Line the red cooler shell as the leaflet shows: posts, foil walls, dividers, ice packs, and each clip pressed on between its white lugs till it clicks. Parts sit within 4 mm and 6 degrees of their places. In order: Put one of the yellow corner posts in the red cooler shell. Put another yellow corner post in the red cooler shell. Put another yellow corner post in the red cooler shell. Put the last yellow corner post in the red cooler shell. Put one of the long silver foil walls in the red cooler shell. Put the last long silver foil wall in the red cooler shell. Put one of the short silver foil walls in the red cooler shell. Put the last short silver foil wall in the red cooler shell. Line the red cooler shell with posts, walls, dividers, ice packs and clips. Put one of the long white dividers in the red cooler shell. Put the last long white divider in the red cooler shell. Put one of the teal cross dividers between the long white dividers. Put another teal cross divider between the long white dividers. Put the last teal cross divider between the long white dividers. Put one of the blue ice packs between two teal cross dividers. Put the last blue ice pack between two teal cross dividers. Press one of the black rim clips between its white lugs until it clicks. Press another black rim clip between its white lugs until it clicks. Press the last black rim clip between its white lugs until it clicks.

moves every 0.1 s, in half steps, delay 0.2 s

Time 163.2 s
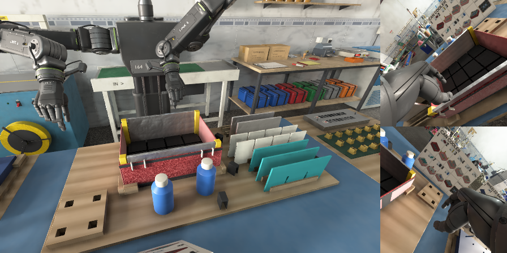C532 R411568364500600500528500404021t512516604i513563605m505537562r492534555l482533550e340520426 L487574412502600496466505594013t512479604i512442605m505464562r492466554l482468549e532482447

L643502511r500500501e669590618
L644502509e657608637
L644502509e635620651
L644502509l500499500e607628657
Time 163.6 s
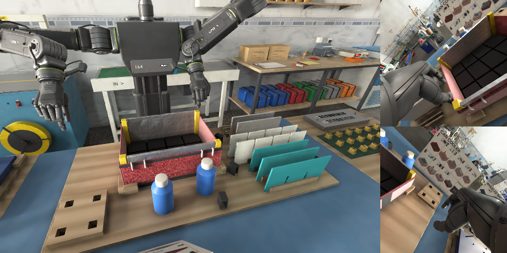C532 R411568364500600500528500404021t512516604i513563605m505537562r492534555l482533550e340520427 L510574414501600496467504594013t512479604i512442605m505464562r492466555l482468550e557489462

L647500508498500499500e578626659
L647500508e551618650
L646500510e528602634
L641502510e512580610
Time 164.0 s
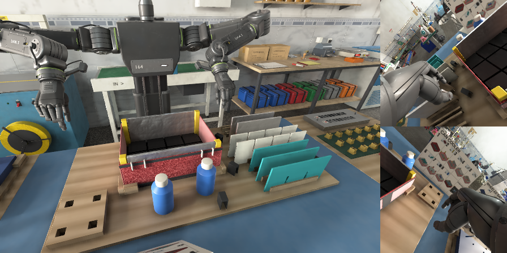C532 R412568364500600500528500404021t512516604i513563605m505537562r492534555l482533550e340520427 L533574415500600496467504594013t512479604i512442605m505464562r492466555l482467550e576509488

L633502509
L612510509501502498500
L586520506
L555540504
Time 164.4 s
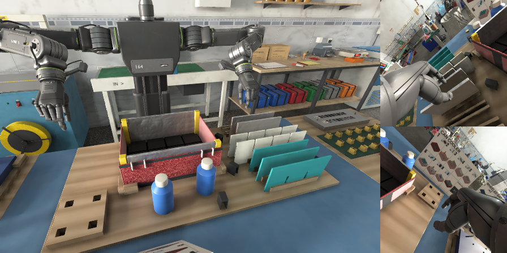C532 R412568364500600500528500404021t512516604i513563605m505537562r492534555l482533550e340520427 L556575416500600496467504594013t512479604i512442605m505464562r492466556l482467550e580524508

L530558502
L512560503
L503552503
L499534502
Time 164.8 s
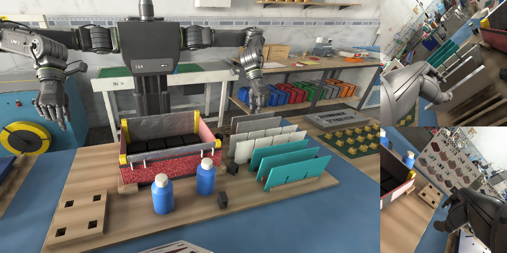C532 R412568364500600500528500404021t512516604i513563605m505537562r492534555l482533550e340520426 L565580417500600496468504595013t512479604i512442605m505464562r492466556l482467550e579527513

hold
hold
hold
hold
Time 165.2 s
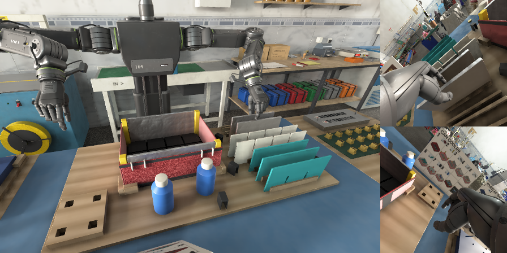C532 R412568364500600500528500404021t512516604i513563605m505537562r492534555l482533550e340520426 L565587417501600496468504595013t512479604i512442605m505464562r492466556l482467550e579527512

hold
hold
L497498501
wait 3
Lt500498501i500504500
Lt500496500i500506500
hold
